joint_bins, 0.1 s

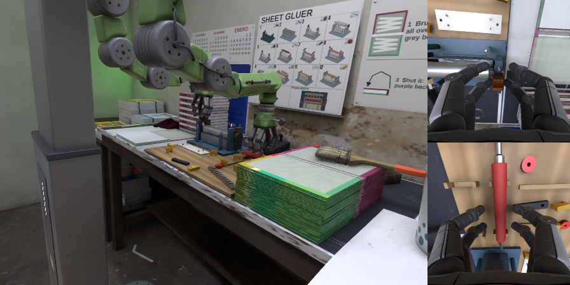R joints -6 -5 63 35 143 113 -32, 532 -149 919, 0 0 -100, -100 0 0, 47, tips 18 -31 147, 18 31 147, -18 32 147, -18 -32 146. L joints 5 9 42 60 104 165 11, 525 244 1001, -12 0 -99, -3 100 0, 34, tips 18 25 147, 18 -25 146, -18 -18 150, -18 17 150. Torso joints 830. Base. Camera -251 -766 1185, 63 74 -25, 77 -64 5

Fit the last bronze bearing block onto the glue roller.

128 128 128 128 128 128 128 94 128 128 128 128 128 128 128 128 128 128 128 128 128 128 127 128 129 128 127 68 128 128 128 128 128 128 128 128 128 128 128 128 128 128 128 128
